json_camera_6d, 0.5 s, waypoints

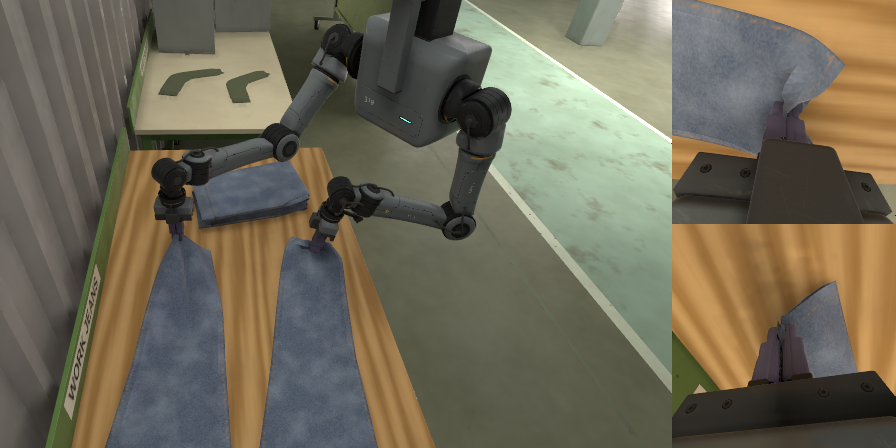R -452 31 1314, -12 76 64, 99 2 16, 7. L -62 68 1359, -37 73 57, -11 -65 76, 5. Base. Camera 1810, 12 -76 -64
{"right": {"position": [-0.452, 0.031, 1.314], "rotation": [-0.107, -0.648, 0.755, 0.987, 0.021, 0.158], "gripper": 0.007}, "left": {"position": [-0.062, 0.068, 1.359], "rotation": [-0.924, -0.215, -0.315, -0.108, -0.646, 0.756], "gripper": 0.005}, "base": [0.000, 0.000, 0.000]}

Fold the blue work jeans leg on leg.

{"right": {"position": [-0.451, -0.007, 1.305], "rotation": [-0.107, -0.650, 0.752, 0.987, 0.020, 0.157], "gripper": 0.005}, "left": {"position": [-0.063, 0.035, 1.354], "rotation": [-0.891, -0.272, -0.363, -0.109, -0.649, 0.753], "gripper": 0.000}, "base": [0.000, 0.000, 0.000]}
